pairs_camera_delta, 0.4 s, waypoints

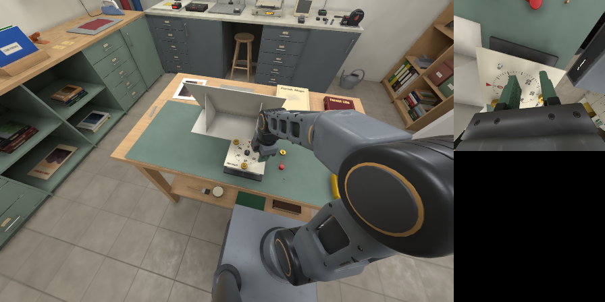R 138 14 610, 0 56 83, 22 81 -55, 36. Camera 630, 0 -56 -83

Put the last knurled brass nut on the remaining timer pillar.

position x=+85 y=-28 z=+44 rotation rx=-0.1 ry=-22.6 rz=-34.0
